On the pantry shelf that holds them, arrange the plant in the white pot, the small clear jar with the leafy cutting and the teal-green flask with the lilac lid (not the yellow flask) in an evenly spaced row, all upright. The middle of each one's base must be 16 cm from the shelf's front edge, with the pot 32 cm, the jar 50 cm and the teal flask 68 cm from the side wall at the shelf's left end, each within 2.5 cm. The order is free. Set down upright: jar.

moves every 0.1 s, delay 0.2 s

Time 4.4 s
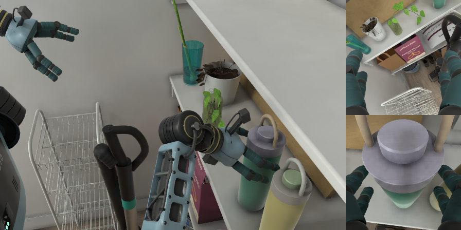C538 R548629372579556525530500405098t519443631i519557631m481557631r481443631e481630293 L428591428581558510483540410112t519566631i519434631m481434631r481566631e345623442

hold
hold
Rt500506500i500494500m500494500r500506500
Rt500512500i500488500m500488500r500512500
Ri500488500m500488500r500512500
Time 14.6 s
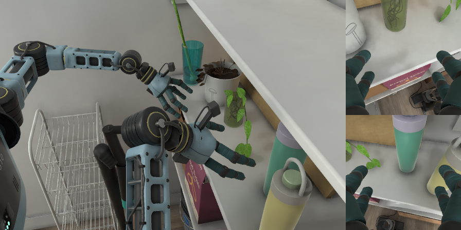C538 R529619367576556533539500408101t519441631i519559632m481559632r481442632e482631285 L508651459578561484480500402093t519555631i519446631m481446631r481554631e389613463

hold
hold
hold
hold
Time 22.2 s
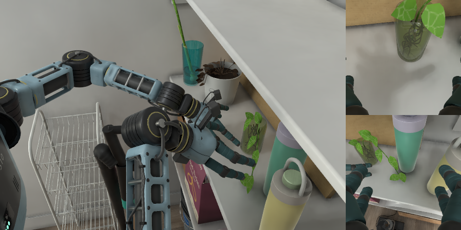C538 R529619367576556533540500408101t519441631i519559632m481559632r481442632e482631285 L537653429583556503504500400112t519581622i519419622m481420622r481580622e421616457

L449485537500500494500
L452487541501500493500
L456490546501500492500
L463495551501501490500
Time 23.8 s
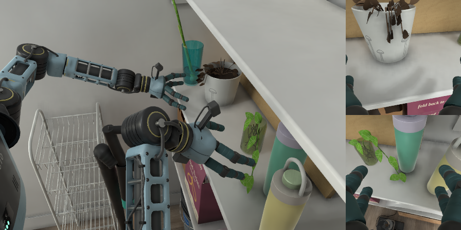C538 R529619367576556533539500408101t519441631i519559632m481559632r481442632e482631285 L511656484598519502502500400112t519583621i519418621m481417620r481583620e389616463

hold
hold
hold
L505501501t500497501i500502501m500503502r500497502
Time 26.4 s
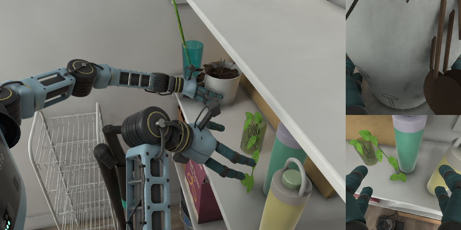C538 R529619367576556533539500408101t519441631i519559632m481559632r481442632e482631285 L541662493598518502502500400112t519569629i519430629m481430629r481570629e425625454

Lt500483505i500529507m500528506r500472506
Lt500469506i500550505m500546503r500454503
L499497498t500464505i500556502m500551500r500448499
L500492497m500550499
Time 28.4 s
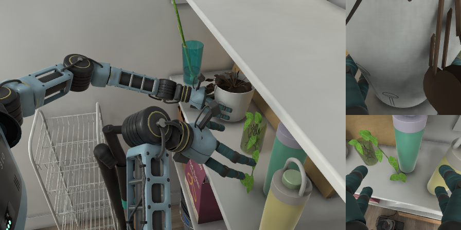C538 R529619367576556533539500408101t519441631i519559632m481559632r481442632e482631285 L547659468598518488488500401112t518564630i519434631m481441633r481558633e423621456

L498503499
L498505498
L498504498
L498502498
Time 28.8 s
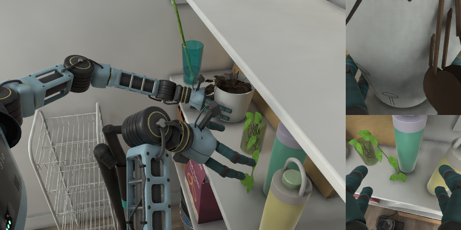C538 R529619367576556533539500408101t519441631i519559632m481559632r481442632e482631285 L547661468598518488488500401112t518564630i519434631m481441633r481558633e424622455

hold
hold
hold
hold
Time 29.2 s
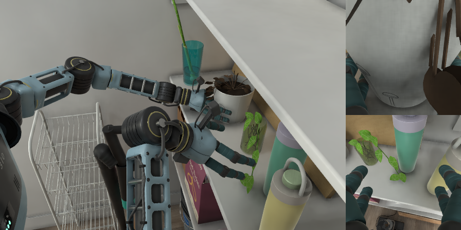C538 R529619367576556533539500408101t519441631i519559632m481559632r481442632e482631285 L547662468598517488488500401112t518564630i519434631m481441633r481558633e424623455

L499499498t500483504i500528505m500526503r500474503
Lt499500500i500499500m500501500r500501500
Lt500502500i500498500m500498500r500502500
Lt500504499i500496498m500496499r500504499
Lt501510495i500492495m500489495r500511495
L499499498t501517490i500485490m500481489r500519490
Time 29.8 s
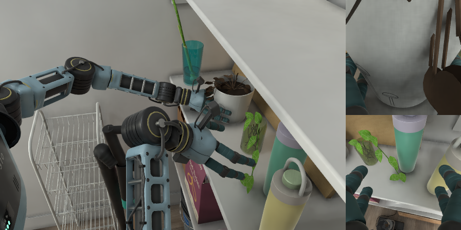C538 R529619367576556533539500408101t519441631i519559632m481559632r481442632e482631285 L547662468598517488488500401112t518567630i519430629m481437632r481561633e424623455

Lt500513492i500487491m500484491
Lt500506496i500494496
Li500500499
Lt500499501i500502501r500502498
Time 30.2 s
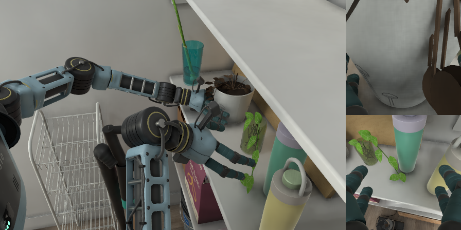C538 R529619367576556533539500408101t519441631i519559632m481559632r481442632e482631285 L547662468598517488488500401112t519582621i519418621m481421623r481579623e424623455

L495498499
L488497499
L477495501
L466493502
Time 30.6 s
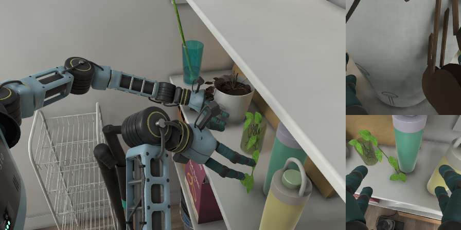C538 R529619367576556533539500408101t519441631i519559632m481559632r481442632e482631285 L545662468598517488488500401112t519581622i519419622m481420622r481580622e423623455

L455490504
L446488504
L443485504
L444484504
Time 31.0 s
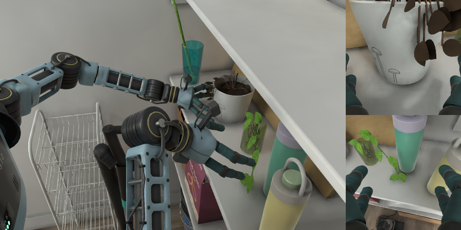C538 R529619367576556533539500408101t519441631i519559632m481559632r481442632e482631285 L531659470598517489488500401112t519581622i519420622m481420622r481580622e408620461

L453486503
L464489502
L477493500
hold
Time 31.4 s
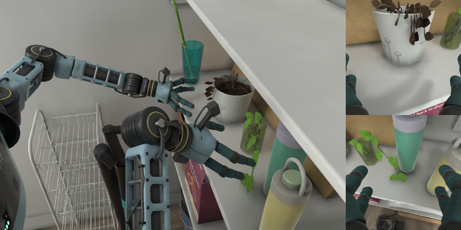C538 R528619367576556533539500408101t519441631i519559632m481559632r481442632e482631285 L514654472598517489488500401112t519581622i519420622m481420622r481580622e391616463

hold
hold
hold
hold
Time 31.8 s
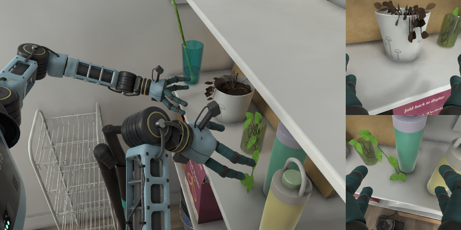C538 R529619367576556533539500408101t519441631i519559632m481559632r481442632e482631285 L512653472598517488488500401112t519581622i519420622m481420622r481580622e388615463

hold
L499499499
hold
hold
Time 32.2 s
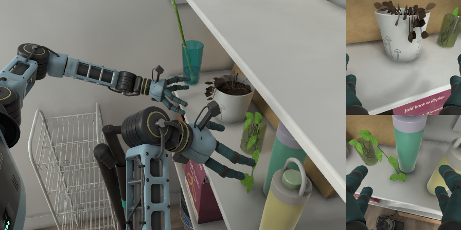C538 R529619367576556533539500408101t519441631i519559632m481559632r481442632e482631285 L512653472598517488488500401112t519581622i519420622m481420622r481580622e388615463

hold
hold
hold
hold
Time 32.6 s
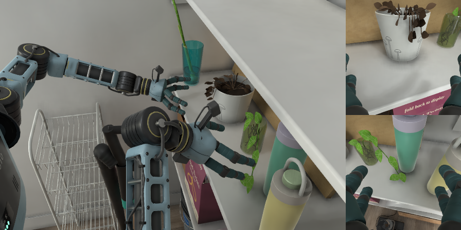C538 R529619367576556533539500408101t519441631i519559632m481559632r481442632e482631285 L512653472598517488488500401112t519581622i519420622m481420622r481580622e388615463

done
